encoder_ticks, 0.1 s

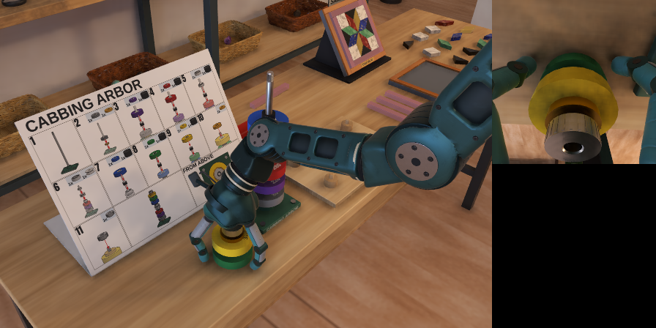R joints 0 16 59 40 -59 105, 487 63 17, 0 0 -100, -51 -86 0, 92, tips 0 -54 152, 47 27 152, -47 27 153. Torso joints 814. Base. Camera 78 521 694, 50 -61 -61, -77 -64 0
2044,2229,2720,2504,1381,3240,92,0,-54,152,47,27,152,-47,27,153,814,0,0,2048

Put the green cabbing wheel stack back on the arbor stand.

2044,2227,2723,2504,1380,3240,88,0,-51,152,44,25,152,-45,26,153,814,0,0,2048
